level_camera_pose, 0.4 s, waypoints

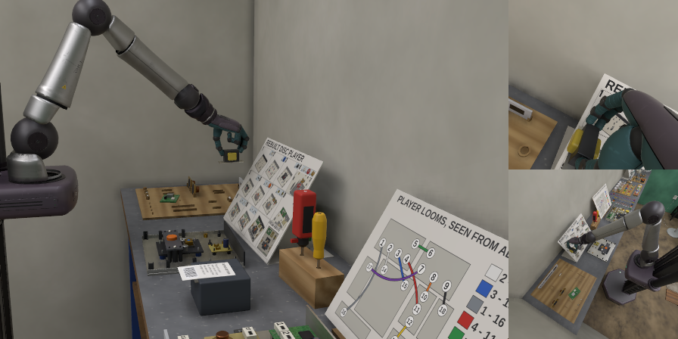R -69 316 1774, 13 96 24, 95 -19 25, 43, tips 14 16 124, 23 74 125, 6 74 125, -10 43 56, -22 41 51. Base. Camera 1368, 0 21 98, 100 -1 0
R483579694513596524595481525043t500500500i500500500m500500500r500500500l500500500 B500500500

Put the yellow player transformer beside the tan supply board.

R491585653513596525595481524029t502522496i499489498m499489497l501499501
